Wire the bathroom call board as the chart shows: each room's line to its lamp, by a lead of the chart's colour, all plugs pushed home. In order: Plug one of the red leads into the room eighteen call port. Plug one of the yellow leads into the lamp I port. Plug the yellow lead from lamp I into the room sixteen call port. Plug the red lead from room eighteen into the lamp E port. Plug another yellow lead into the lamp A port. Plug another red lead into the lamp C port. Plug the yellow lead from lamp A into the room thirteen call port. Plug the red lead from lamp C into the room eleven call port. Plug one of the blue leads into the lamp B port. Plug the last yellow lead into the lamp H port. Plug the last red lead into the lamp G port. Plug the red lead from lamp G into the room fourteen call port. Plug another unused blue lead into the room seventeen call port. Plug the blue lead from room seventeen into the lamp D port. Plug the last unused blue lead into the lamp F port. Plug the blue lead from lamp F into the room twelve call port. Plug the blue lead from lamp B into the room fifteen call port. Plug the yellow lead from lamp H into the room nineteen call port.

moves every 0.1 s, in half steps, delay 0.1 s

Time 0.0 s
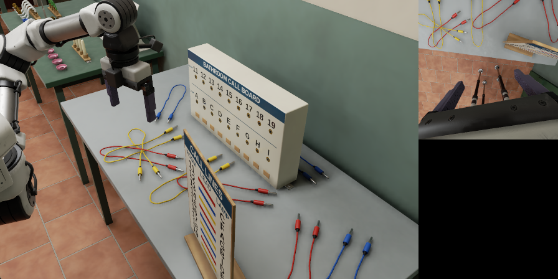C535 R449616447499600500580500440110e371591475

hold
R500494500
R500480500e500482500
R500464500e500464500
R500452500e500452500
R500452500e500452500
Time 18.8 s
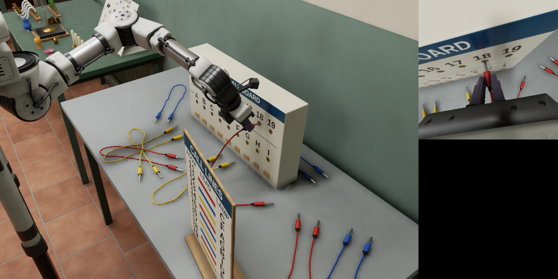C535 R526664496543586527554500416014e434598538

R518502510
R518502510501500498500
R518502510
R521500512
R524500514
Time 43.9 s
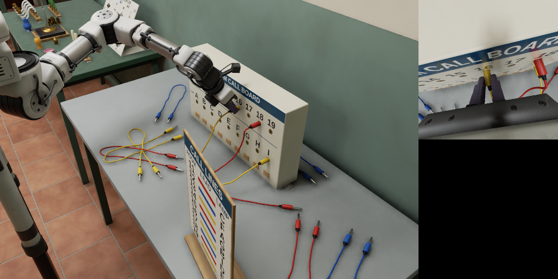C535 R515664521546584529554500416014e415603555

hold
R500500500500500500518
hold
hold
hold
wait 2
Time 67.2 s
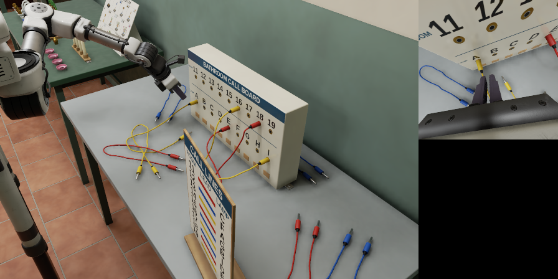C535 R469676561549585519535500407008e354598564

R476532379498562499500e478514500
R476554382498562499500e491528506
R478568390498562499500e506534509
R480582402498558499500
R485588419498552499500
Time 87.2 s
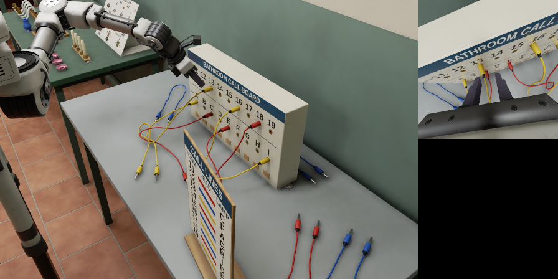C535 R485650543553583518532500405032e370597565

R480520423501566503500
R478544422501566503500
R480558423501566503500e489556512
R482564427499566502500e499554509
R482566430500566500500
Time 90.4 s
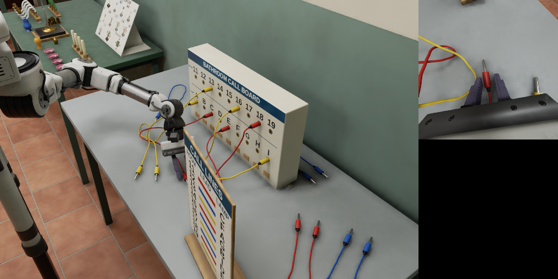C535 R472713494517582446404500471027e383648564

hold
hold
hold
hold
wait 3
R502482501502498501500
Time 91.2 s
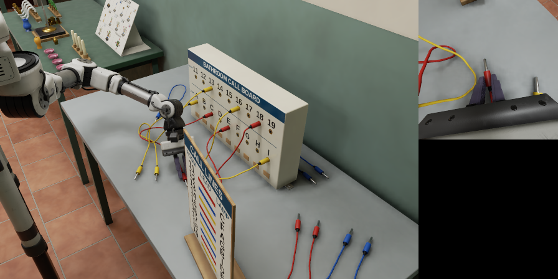C535 R472713494517582445404500471014e382648564

R499456504501494503500e496470509
R500420514500484500500e481452514
R495400528500472500500e460444516
R493392546500456500500e438438516
R491398559500444500500e423436513
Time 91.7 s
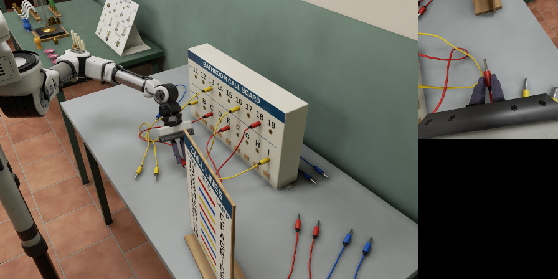C535 R471694499526583450411500454014e375637567

R491406569500438500500e419434508
R488412574500436500500e420436501
R486420580500436500500e423438499
R484426584501436498500e426442491
R482436587500436500500e431444487
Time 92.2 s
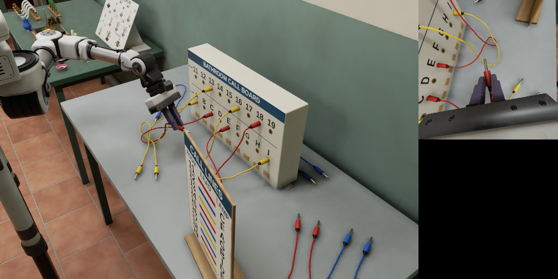C535 R469674516547583469444500417014e359623568

R481442591500436500500e438446484
R482454597500436500500e448456484
R486460599501436498500e458456483
R491472603501434498500
R497482604501434498500
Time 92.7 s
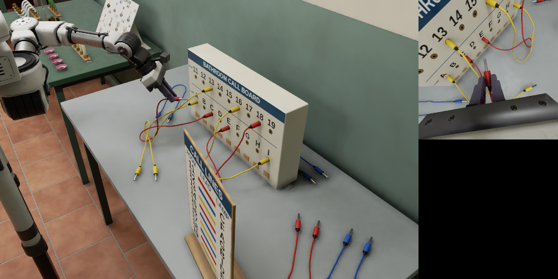C535 R464661540557582499497500400014e345611564

R502492608501436498500
R507502607500438500500e521486505
R517512596500448500500e533488508
R527518581501458498500
R530520559503474499500
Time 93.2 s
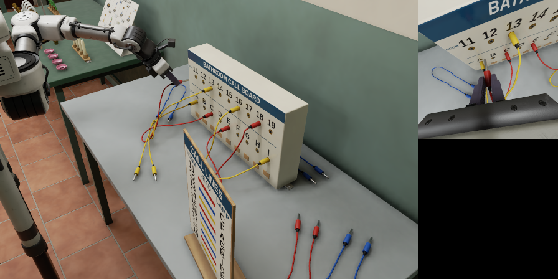C535 R467662567550582528549500413014e349606564

R528518536502488501500
R516510516
R505504506
R500500500
hold
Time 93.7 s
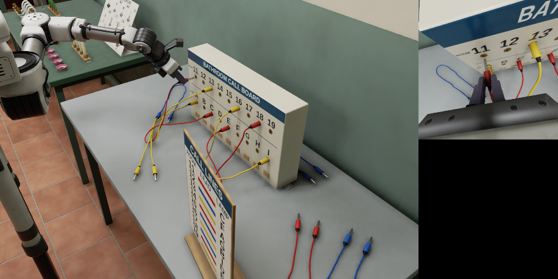C535 R471664573548582531554501416014e354608566

hold
hold
hold
hold
R504498501496498502500
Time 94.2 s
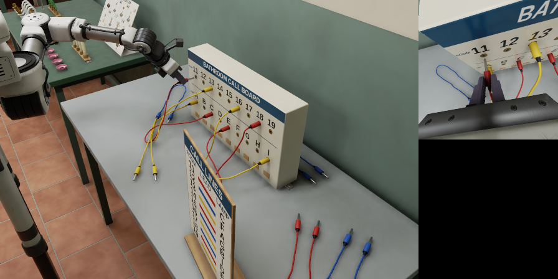C535 R471664572548582531554501416014e354608566

R508496503494498505500
R513496506
R516498508
R519500511
R521500512e518498502
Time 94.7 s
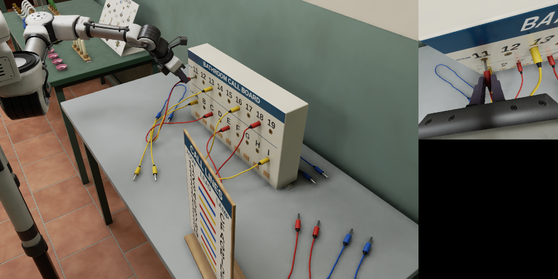C535 R473663574545584529555500416014e357607566

R521502512e518500502
R518500510500502500500e513498502
R518502510
R518500510
R521502512
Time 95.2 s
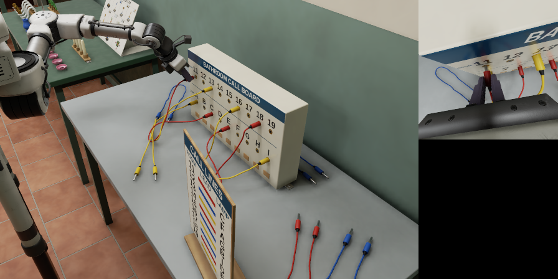C535 R476663576544585529555500416014e361607567

R524500514
R528500516
R524500514
R519500511
R518500510
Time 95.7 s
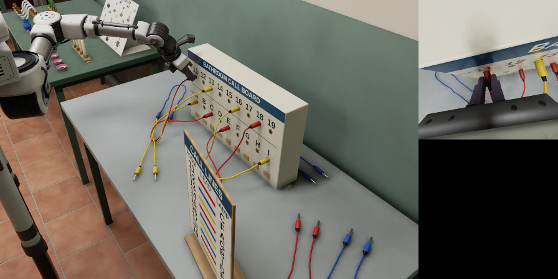C535 R479664577544585529554500416014e363608567

R513500506
R508500503
R506500502
hold
hold
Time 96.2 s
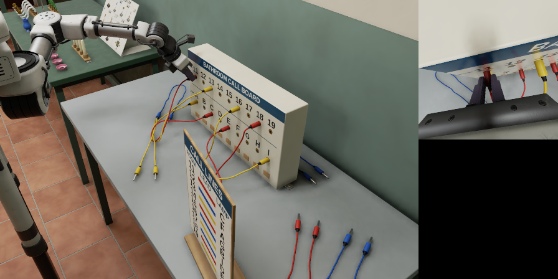C535 R479664577544585529554500416014e363608567

R500500500500500500500
hold
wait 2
R500500500500500500518
hold
hold
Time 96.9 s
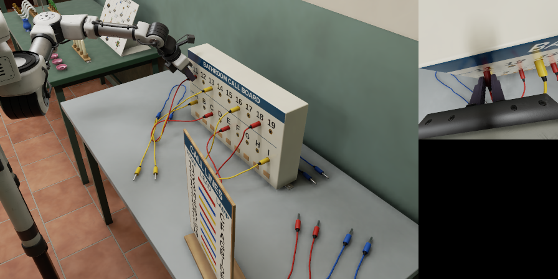C535 R479664577544585529554500416014e363608567

hold
hold
hold
R497494498
R487478491499504497500
R473464486499512497477
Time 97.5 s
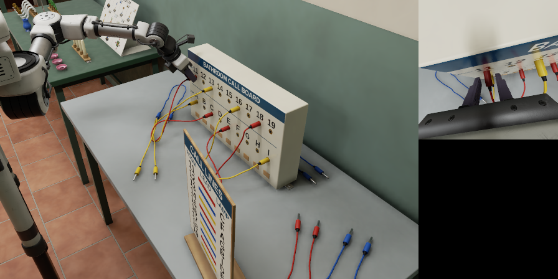C535 R478663577544585529554500416032e361607567

R459462489500530500500
R455476498501548503500e435506489
R463498508499560502500e442528492
R473516515499564502500
R479526517499564502500
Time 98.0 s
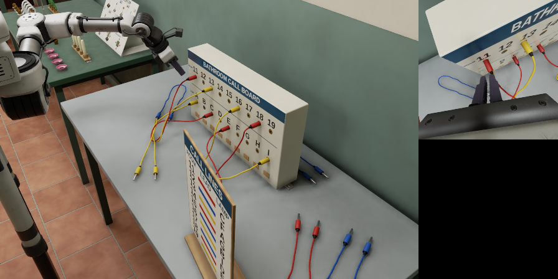C535 R469657576552585512522500403008e348612565

R479530517501564503500
R480534515502566501500
R482534516500566500500e512550503
R482538516500564500500e521540505
R483540518500564500500
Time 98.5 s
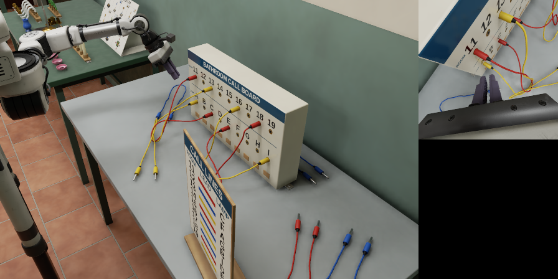C535 R464664580551585486472500404008e348624566

R483544518501564498500
R486542517501566498500
R484546516502566501500e554518506
R483548515502564501500e557512505
R482552516500564500500e561512503
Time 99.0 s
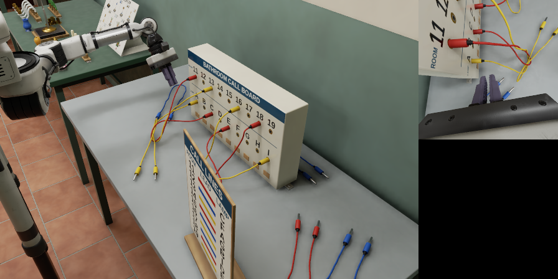C535 R460676585533585459422501438008e362633567

R483554515498564499500e565514501
R488554514500564500500e572510498
R490554510500564500500e580510496
R494554508500564500500e585508493
R497558508500558500500e578510488
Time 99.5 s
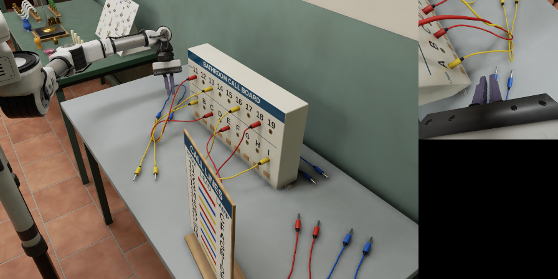C535 R456690588507584447401501489008e381636567

R501568503500548500500e572518486
R501570496500536500525e549524485
R500560493502520501500
R501540496502508501500
R498520499
